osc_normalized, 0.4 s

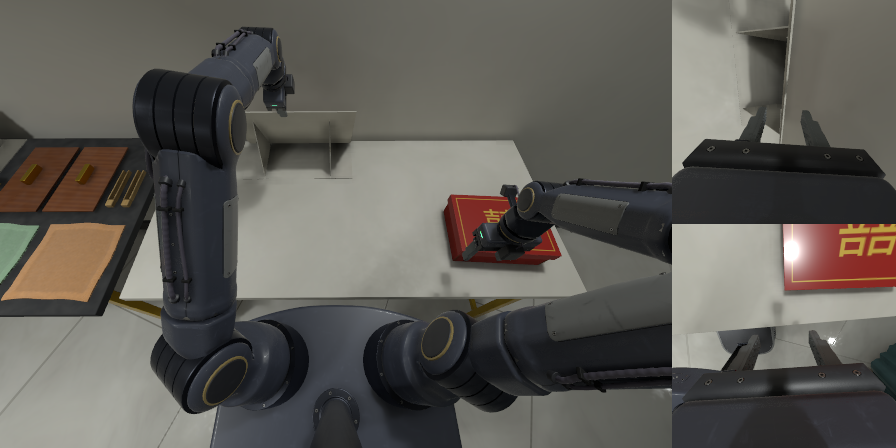R 290 -359 193, 0 0 -100, 0 -100 0, 70. L 697 147 318, 50 0 -87, 87 0 50, 50. Base. Head 0 60. Camera 39 -2 778, 50 0 -87, 0 -100 0

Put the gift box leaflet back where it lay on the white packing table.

[0.003, 0.000, -0.001, 0.000, 0.000, 0.000, -0.27, 0.047, -0.003, -0.063, 0.000, 0.000, 0.000, 0.20, 0.000, 0.000, 0.000, 0.000, 0.000]
